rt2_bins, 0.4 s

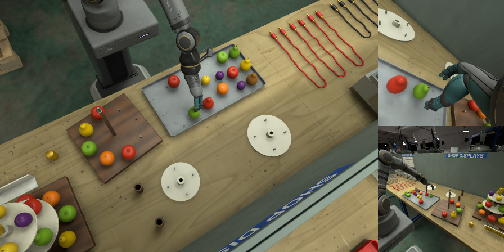R 551 134 119, -1 -1 -100, 96 -30 0, 66, tips 13 0 105, 18 78 105, 3 79 105. Base. Camera 890 -145 909, -30 24 -92, 51 86 6

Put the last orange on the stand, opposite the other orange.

0 116 211 118 130 127 172 45 128 128 128 128 128 128 128 128 128 128 128 128
